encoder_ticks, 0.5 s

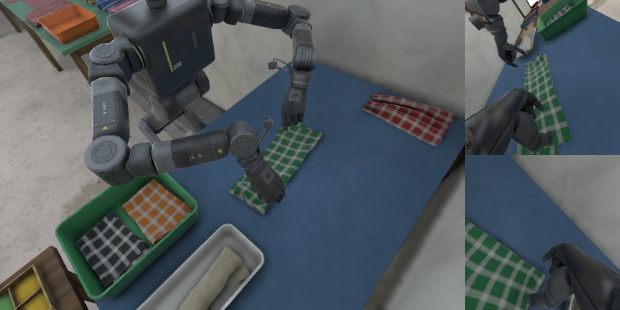R joints 81 38 -84 92 62 -75 52, 541 -160 70, -24 -2 -97, 97 7 -24, 48, tips 15 4 125, 15 90 126, 6 44 74, -10 40 66, -21 39 60. L joints 60 50 -65 110 80 -62 -18, 427 126 54, -1 2 -100, -32 95 3, 28, tips 15 -17 124, 15 -76 126, 6 -44 75, -10 -40 66, -22 -39 59. Torso joints 270. Base. Camera 778 -454 740, -48 39 -79, 74 66 -12
2971,2483,1096,3099,2753,1198,2644,48,15,4,125,15,90,126,6,44,74,-10,40,66,-21,39,60,2726,2612,1310,3304,2958,1347,1841,28,15,-17,124,15,-76,126,6,-44,75,-10,-40,66,-22,-39,59,270,0,0,2048

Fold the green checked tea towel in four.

2971,2483,1096,3099,2753,1198,2644,48,15,4,125,15,90,126,6,44,73,-10,41,66,-21,39,60,2704,2607,1307,3293,3025,1348,1690,28,15,-17,124,15,-76,125,6,-44,75,-10,-40,66,-21,-39,59,270,0,0,2048
